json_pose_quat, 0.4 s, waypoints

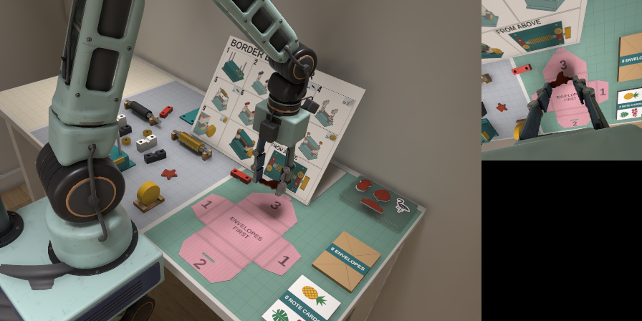R 398 -103 93, -1 1 -100, 6 -100 -2, 51. Base. Camera -168 -470 641, 62 50 -60, 67 -74 8
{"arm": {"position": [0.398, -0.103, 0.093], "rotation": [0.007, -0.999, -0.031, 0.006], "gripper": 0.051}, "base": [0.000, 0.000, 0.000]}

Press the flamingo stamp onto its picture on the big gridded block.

{"arm": {"position": [0.452, -0.197, 0.092], "rotation": [0.001, -0.979, 0.205, 0.002], "gripper": 0.042}}
